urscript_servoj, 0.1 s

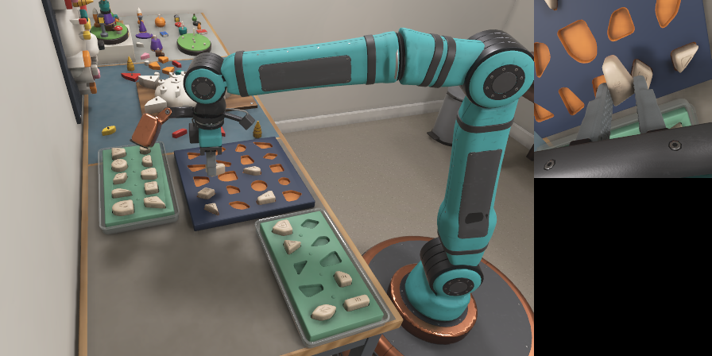R joints 21 8 94 0 79 -12, 689 -240 92, 0 1 -100, 16 99 1, 23. Base. Camera 824 493 673, -27 -72 -64, -95 31 6
servoj([0.3669, 0.1344, 1.6365, 0.0052, 1.3727, -0.2039])
rq_move(202)
set_base([0.000, 0.000, 0.0000])

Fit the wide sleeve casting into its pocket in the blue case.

servoj([0.4474, 0.2183, 1.5429, 0.0019, 1.3771, -0.2835])
rq_move(255)
set_base([0.000, 0.000, 0.0005])
